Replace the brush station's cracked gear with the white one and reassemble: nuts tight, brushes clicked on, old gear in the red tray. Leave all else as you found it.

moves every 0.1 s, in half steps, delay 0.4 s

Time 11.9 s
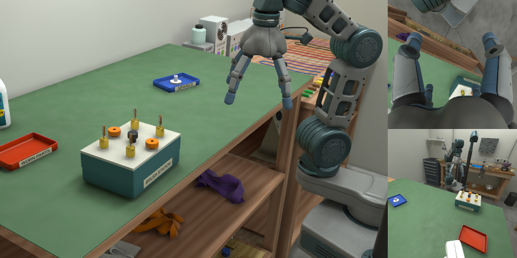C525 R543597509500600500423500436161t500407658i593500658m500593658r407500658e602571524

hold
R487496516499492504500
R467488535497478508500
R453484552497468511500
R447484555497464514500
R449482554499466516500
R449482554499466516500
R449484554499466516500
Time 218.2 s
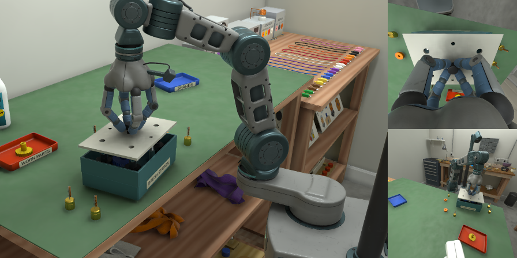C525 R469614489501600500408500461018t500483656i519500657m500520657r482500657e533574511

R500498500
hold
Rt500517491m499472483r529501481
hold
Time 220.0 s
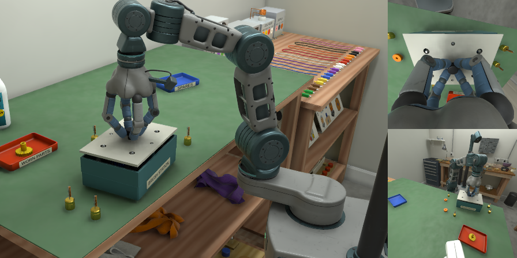C525 R469618489499600500408500462018t500483656i519500657m500520657r482500657e535573512

Ri472501483m499472483r529501481
Rm499472482r529501481
Rm499472482r529501481
Rt500513494i479501488m499478488r523501487
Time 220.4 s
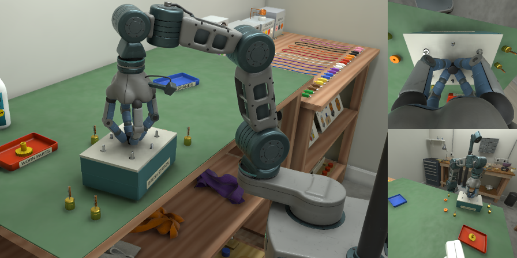C525 R469621489499600500408500462018t500483657i519500657m500520657r482500657e536573512

R500500500t500504498i492500496m500492496r508500496
R500498500t500499500i501500500m500501500r499500500
Rt500497500i503500500m500503500r497500500
Rt500495500i505500500m500505500r495500500
Rt500488500i511500500m500511500r488500500
Rt500490500i509500500m500508500r490500500
Ri505500500m500504500r494500500
R500498500t500496500i504500500m500503500r496500500
R499474504500494500500r497500500
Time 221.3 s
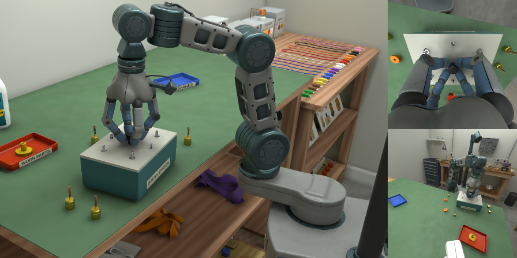C525 R469621489499600500408500462025t500479657i522500657m500523657r478500657e536573513

R496444513500488500500
R491444525500476500500
R489464540501464499500
R481486564501458499500
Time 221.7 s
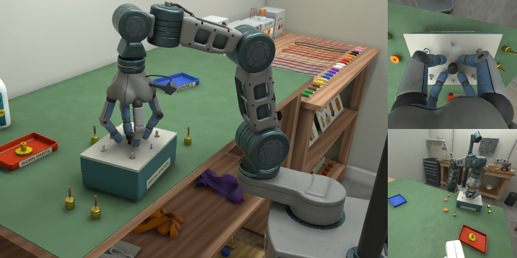C525 R469621489499600500408500462043t500469657i531500657m500531657r469500658e536573513

R476500586500456500500
R471508596500456500500
R470514597500456500500
R470520595500456500500
